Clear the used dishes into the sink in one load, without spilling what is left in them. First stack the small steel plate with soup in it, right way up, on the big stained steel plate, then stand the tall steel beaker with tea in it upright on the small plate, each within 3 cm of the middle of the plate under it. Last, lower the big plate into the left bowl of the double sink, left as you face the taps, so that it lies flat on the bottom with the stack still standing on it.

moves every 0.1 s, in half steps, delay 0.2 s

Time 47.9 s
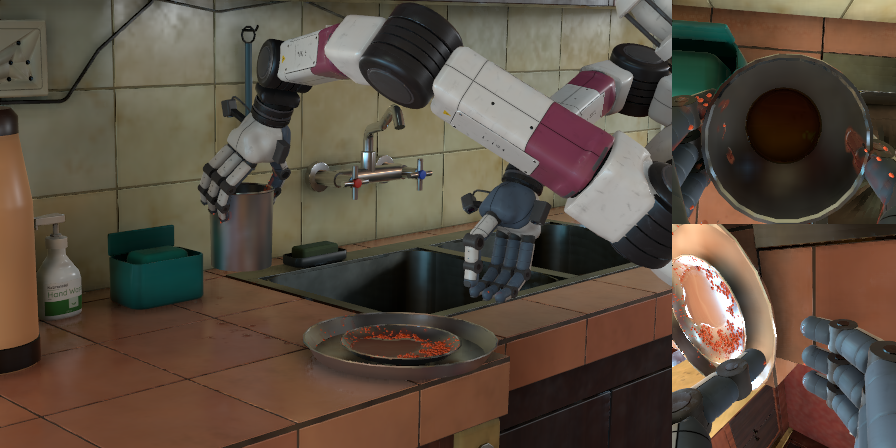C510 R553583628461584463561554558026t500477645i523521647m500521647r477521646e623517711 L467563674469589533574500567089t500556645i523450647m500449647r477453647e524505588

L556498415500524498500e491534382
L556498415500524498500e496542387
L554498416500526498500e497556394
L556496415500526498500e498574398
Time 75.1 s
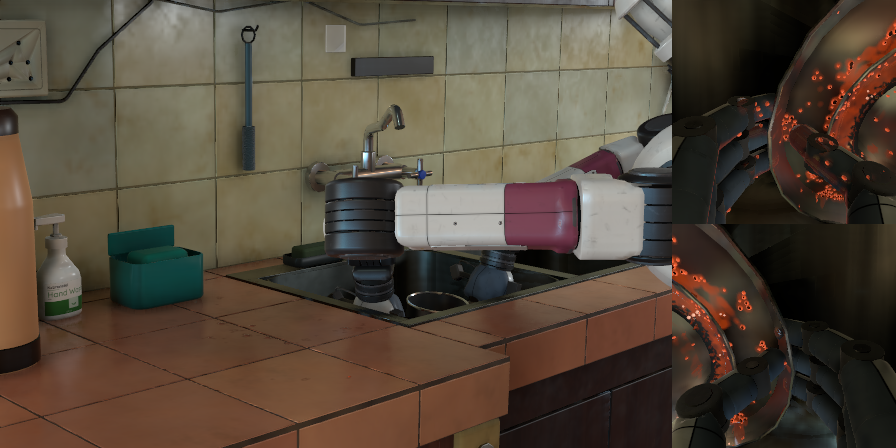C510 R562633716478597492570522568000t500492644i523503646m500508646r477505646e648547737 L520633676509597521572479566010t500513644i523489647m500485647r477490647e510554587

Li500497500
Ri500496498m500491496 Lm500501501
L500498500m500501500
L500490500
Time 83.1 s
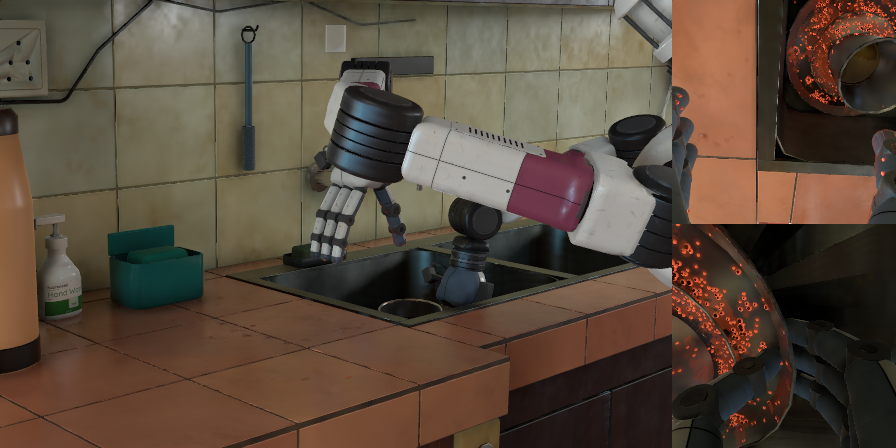C510 R552632705486599493571515568004t500490644i523506645m500511646r477508646e632547728 L512576658500600500573500568126t500576645i523426647m500426647r477426647e513527579

Rm500504500r500507500
hold
Ri500502500
Rt500499500
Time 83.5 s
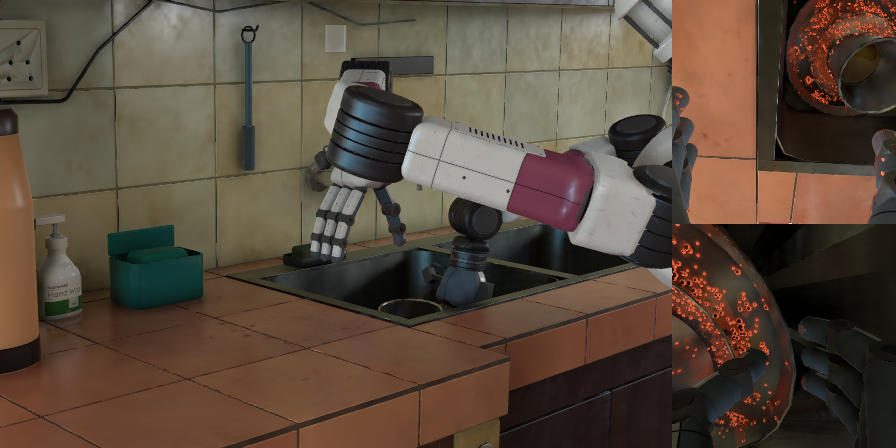C510 R552632705486599494572515568024t500479645i523520646m500521646r477520646e632547728 L512576658500600500573500568126t500576645i523426647m500426647r477426647e513527579

R500496500
R498486498
R498474498
R502462498
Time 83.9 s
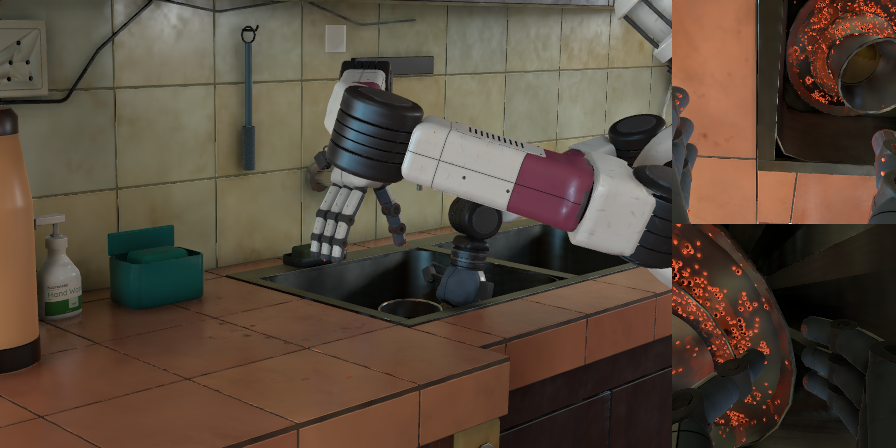C510 R552631705486599494572515568026t500478645i523521646m500521646r477521646e632547728 L512576658500600500573500568126t500576645i523426647m500426647r477426647e513527579

R502454502
R502448502
R502438502
R503424504
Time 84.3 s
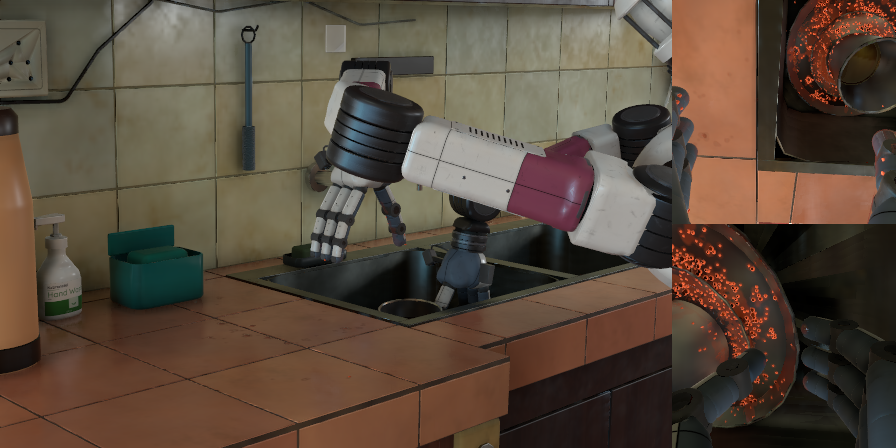C510 R552623706486599494572515568026t500477645i523521646m500521646r477521646e633543729 L512576658500600500573500568126t500576645i523426647m500426647r477426647e513527579

R505412505t500491500i500509500m500509500r500509500
R505408503498500498500t500483500i500517500m500518500r500517500
R507406503t500476500i500522501m500524500r500522501
R509408504500500498500t500472500i500526500m500526500r500526500
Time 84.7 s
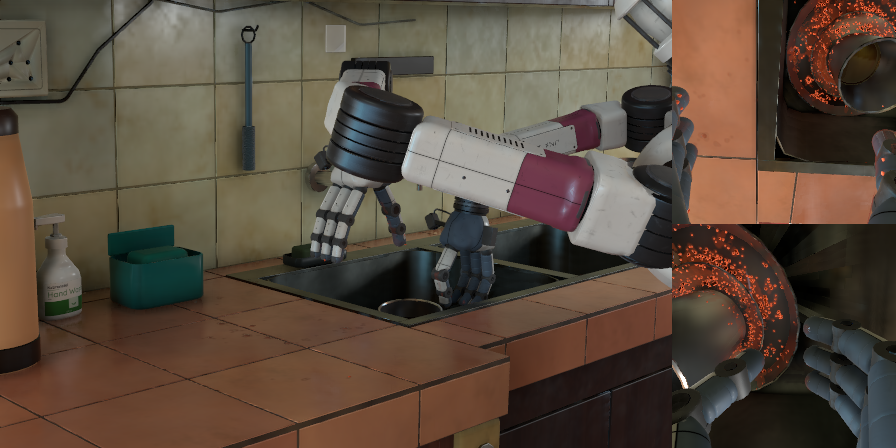C510 R553606706486599494571515568033t500474645i523525646m500525646r477525646e636535729 L512576658500600500573500568126t500576645i523426647m500426647r477426647e513527579

R520412506502500498500t500472500i500527500m500527500r500527500
R534422507505500493500t500470499i500528499m500528499r500528499
R547432511506500489500t500479500i500521499m500521499r500521499 L500500500
R558442513505500487500t500487500m500512500
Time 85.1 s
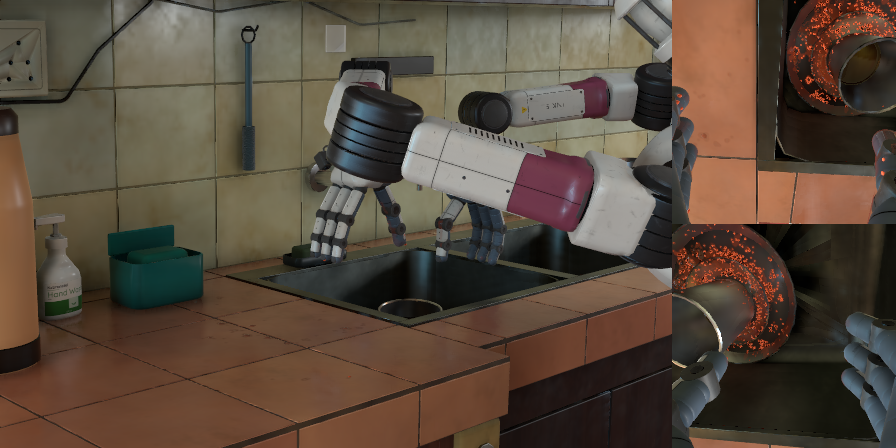C510 R556587707487599494572513568095t500444646i523556647m500557647r477556647e640525729 L512576658500600500573500568126t500576645i523426647m500426647r477426647e513527579

R562450512505500487500i500506500m500505500r500506500
R559458511506500489500t500495499i500502500
R547468509504500491500t500497499
R530480506503500493500
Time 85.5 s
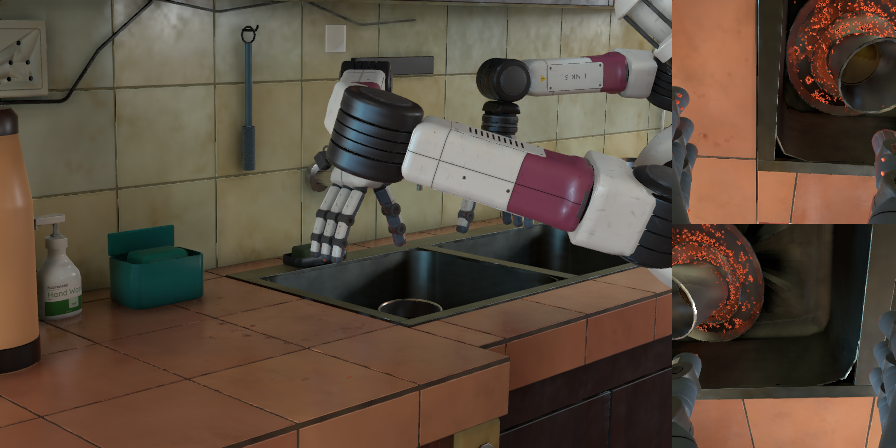C510 R567576709495600498573505569126t500428646i523573646m500574647r477573646e647517729 L512576658500600500573500568126t500576645i523426647m500426647r477426647e513527579

R515488503
R504496501502500498500t500499500
hold
R500500500
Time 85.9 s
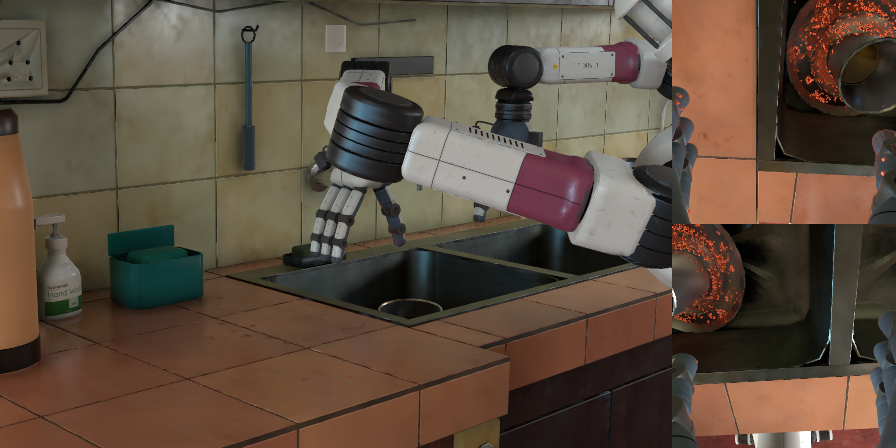C510 R574571711499600501573500569126t500425645i523574647m500574647r477574647e652513730 L512576658500600500573500568126t500576645i523426647m500426647r477426647e513527579

hold
hold
hold
hold
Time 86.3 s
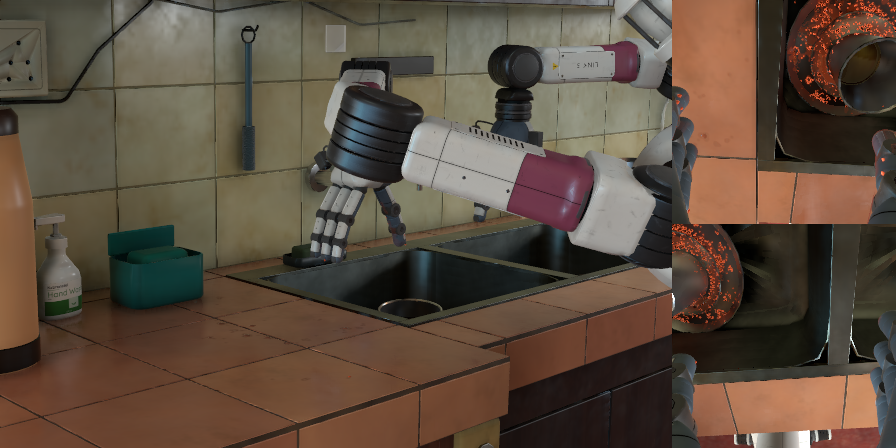C510 R574571711500600501573500569126t500424645i523574647m500574647r477574647e652513730 L512576658500600500573500568126t500576645i523426647m500426647r477426647e513527579

hold
hold
hold
hold
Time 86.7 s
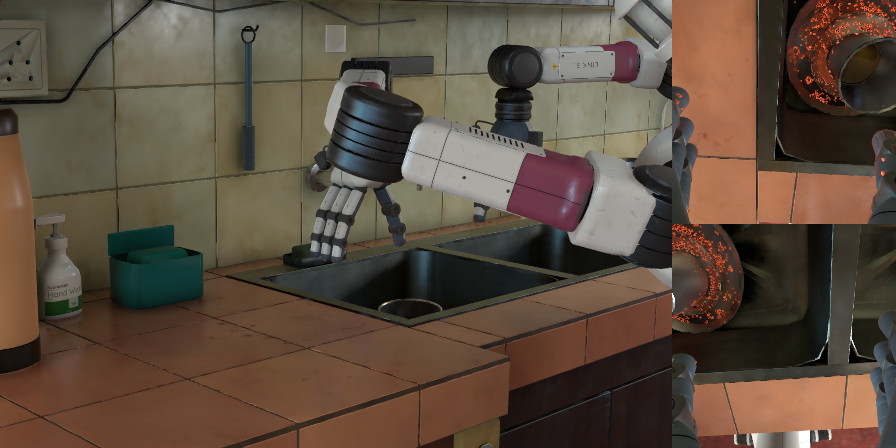C510 R574571711500600501573500569126t500424645i523574647m500574647r477574647e652513730 L512576658500600500573500568126t500576645i523426647m500426647r477426647e513527579

hold
hold
hold
hold
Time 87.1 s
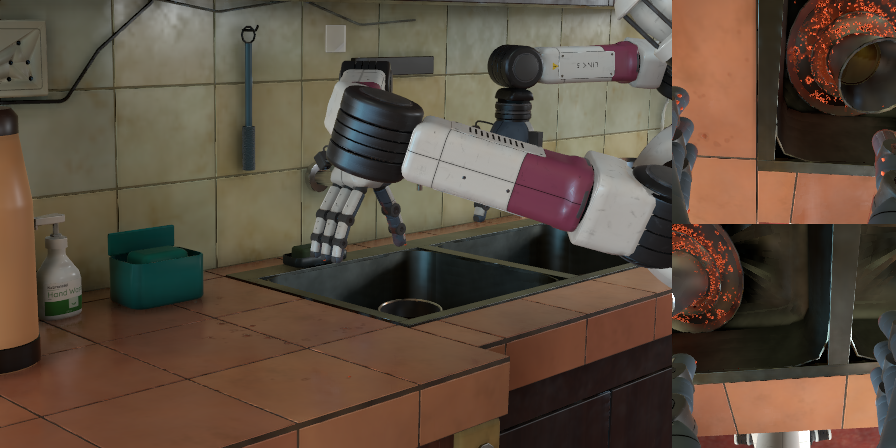C510 R574571711500600501573500569126t500424645i523574647m500574647r477574647e652513730 L512576658500600500573500568126t500576645i523426647m500426647r477426647e513527579

hold
hold
hold
hold
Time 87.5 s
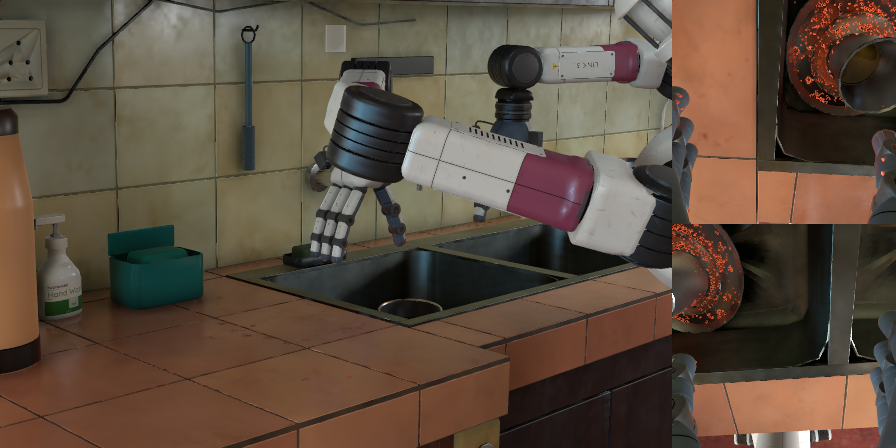C510 R574571711500600501573500569126t500424645i523574647m500574647r477574647e652513730 L512576658500600500573500568126t500576645i523426647m500426647r477426647e513527579

hold
hold
hold
hold
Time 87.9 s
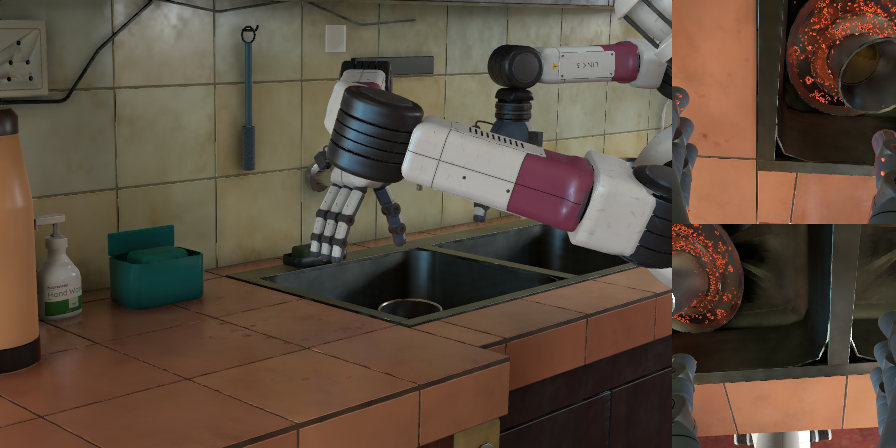C510 R574571711500600501573500569126t500424645i523574647m500574647r477574647e652513730 L512576658500600500573500568126t500576645i523426647m500426647r477426647e513527579

hold
hold
hold
hold
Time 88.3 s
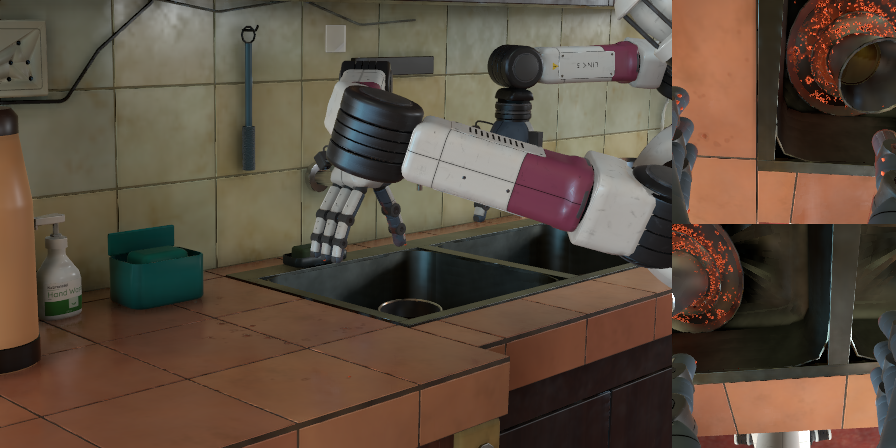C510 R574571711500600501573500569126t500424645i523574647m500574647r477574647e652513730 L512576658500600500573500568126t500576645i523426647m500426647r477426647e513527579

hold
hold
hold
hold
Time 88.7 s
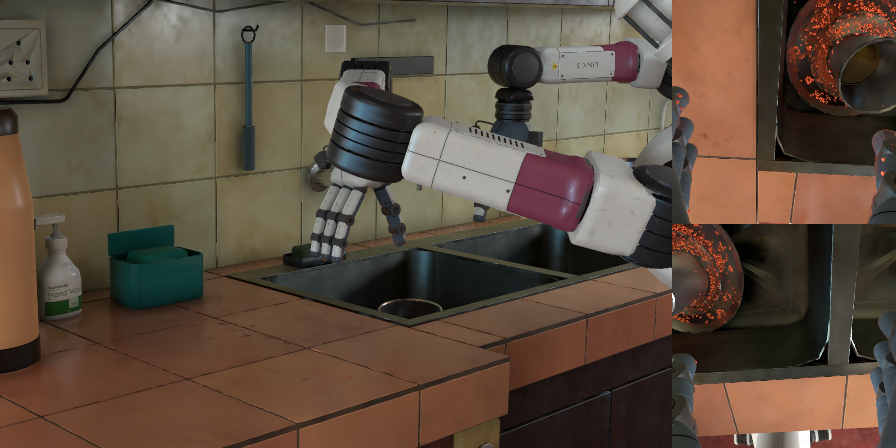C510 R574571711500600501573500569126t500424645i523574647m500574647r477574647e652513730 L512576658500600500573500568126t500576645i523426647m500426647r477426647e513527579

hold
hold
hold
hold
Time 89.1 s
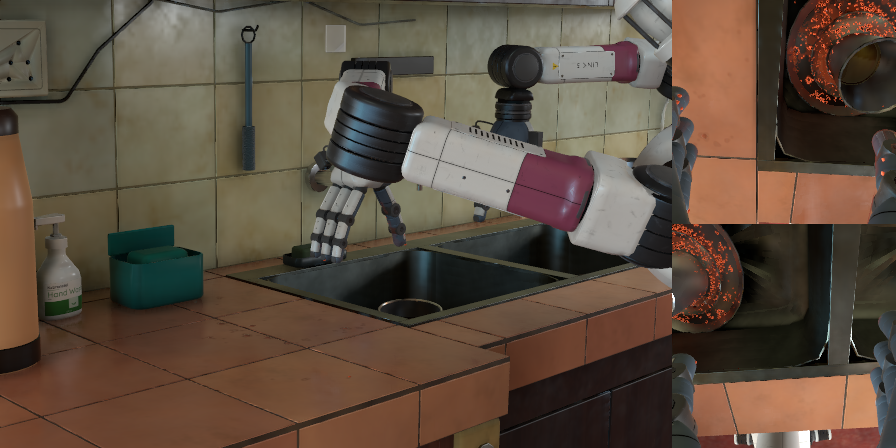C510 R574571711500600501573500569126t500424645i523574647m500574647r477574647e652513730 L512576658500600500573500568126t500576645i523426647m500426647r477426647e513527579

hold
hold
hold
hold
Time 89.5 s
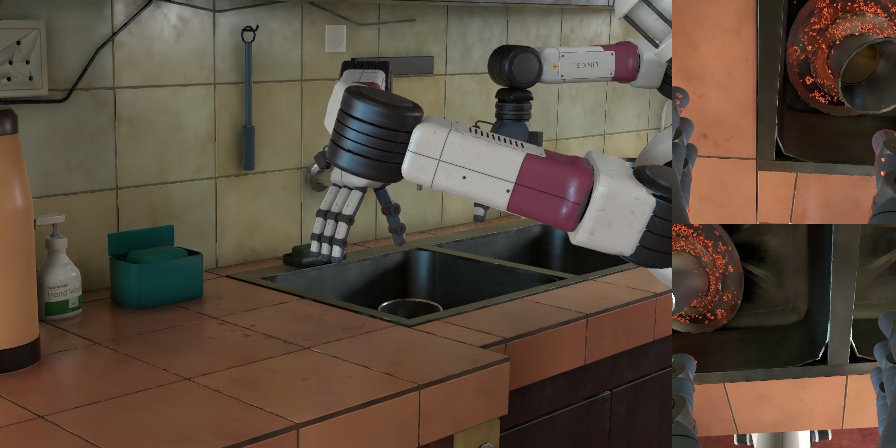C510 R574571711500600501573500569126t500424645i523574647m500574647r477574647e652513730 L512576658500600500573500568126t500576645i523426647m500426647r477426647e513527579

hold
hold
hold
hold
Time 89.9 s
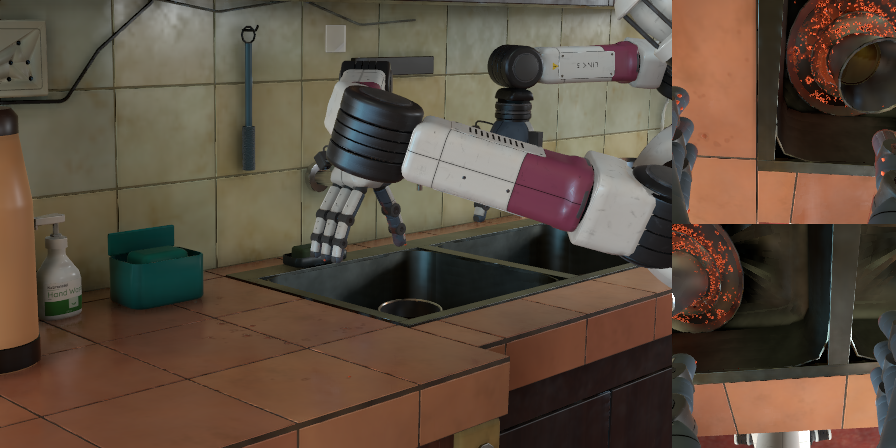C510 R574571711500600501573500569126t500424645i523574647m500574647r477574647e652513730 L512576658500600500573500568126t500576645i523426647m500426647r477426647e513527579

done
